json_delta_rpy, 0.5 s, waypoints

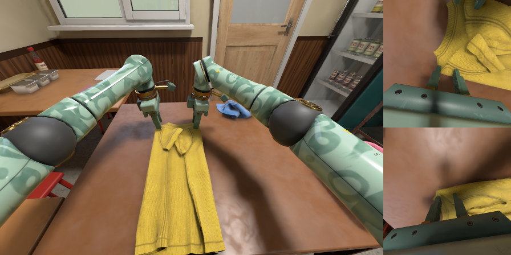R 720 -70 30, 0 14 -99, -100 -1 0, 29. L 726 78 37, 2 -14 -99, -100 -1 -2, 29. Base. Head -6 40. Camera 265 -8 391, 76 -8 -64, -10 -99 0

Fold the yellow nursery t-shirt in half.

{"right": {"position": {"x": -0.9, "y": -1.5, "z": -11.2}}, "left": {"position": {"x": -3.4, "y": -1.0, "z": -11.6}, "rotation": {"roll": 0.0, "pitch": 0.0, "yaw": -0.1}}, "head": {"pan": -0.1, "tilt": 0.0}}
